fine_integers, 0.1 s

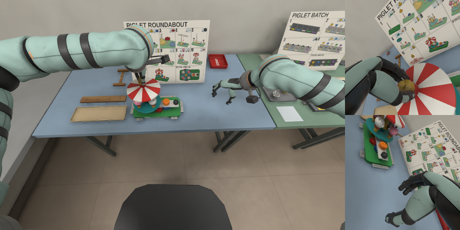R 514 -197 122, 0 0 -100, 70 71 0, 51, tips 13 8 105, 20 71 105, 5 71 106. L 544 129 188, 0 0 -100, -88 -48 0, 20, tips 13 -23 104, 20 -55 105, 5 -56 105. Base. Head 1 46. Camera 171 1 517, 54 1 -84, 2 -100 0
51368,-19667,12168,-11879,-29039,40,5051,1290,785,10458,2030,7068,10532,536,7124,10567,54352,12889,18782,26988,-16047,22,2027,1300,-2264,10428,2005,-5484,10538,485,-5620,10516,0,0,0,166,8032

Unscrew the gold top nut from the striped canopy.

51356,-19724,12153,-11878,-29034,24,5044,1229,755,10456,2025,7033,10527,533,7143,10570,54323,12758,18834,24194,-20003,5,2195,1302,-2106,10427,2071,-5504,10530,485,-5717,10517,-8,19,-1,169,8026
